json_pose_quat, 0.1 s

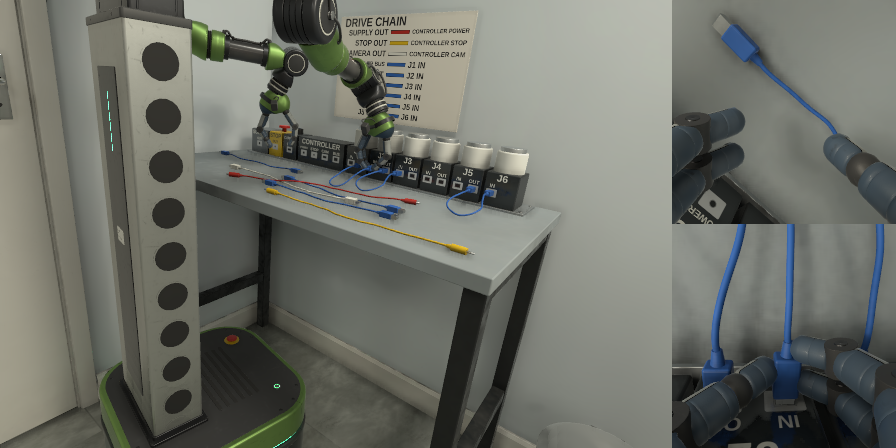R 462 -112 869, 1 12 -99, -32 94 11, 8, tips 0 -12 144, 12 13 146, -12 14 146. L 315 138 903, 16 -8 -98, -75 63 -17, 47, tips 0 33 146, 12 -31 147, -12 -31 147. Base. Camera -381 -883 1062, 65 69 -32, 74 -66 8
{"right": {"position": [0.462, -0.112, 0.869], "rotation": [0.013, -0.163, 0.985, 0.060], "gripper": 0.008, "thumb": [0.000, -0.012, 0.144], "index": [0.012, 0.013, 0.146], "middle": [-0.012, 0.014, 0.146]}, "left": {"position": [0.315, 0.138, 0.903], "rotation": [0.057, -0.422, 0.902, -0.068], "gripper": 0.047, "thumb": [0.000, 0.033, 0.146], "index": [0.012, -0.031, 0.147], "middle": [-0.012, -0.031, 0.147]}, "base": [0.000, 0.000, 0.000]}

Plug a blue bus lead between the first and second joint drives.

{"right": {"position": [0.472, -0.110, 0.871], "rotation": [0.016, -0.162, 0.985, 0.060], "gripper": 0.000, "thumb": [0.000, 0.000, 0.139], "index": [0.012, 0.003, 0.142], "middle": [-0.012, 0.001, 0.142]}, "left": {"gripper": 0.046, "thumb": [0.000, 0.033, 0.145], "middle": [-0.012, -0.031, 0.146]}}
